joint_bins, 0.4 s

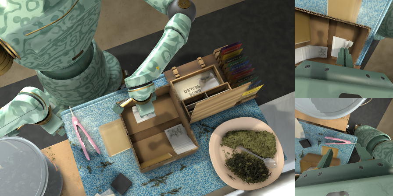R joints 120 64 -78 135 -114 129 -67, 394 -252 213, -6 0 -100, -100 -8 6, 72. L joints 107 11 -84 90 126 -116 2, 537 -3 123, 1 -1 -100, -91 42 -1, 2. Torso joints 140. Base. Camera 795 -219 1147, -25 23 -94, 72 69 -2

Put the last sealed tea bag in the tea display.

128 129 128 128 128 128 128 168 123 180 145 170 117 124 119 0 128 128 128 128
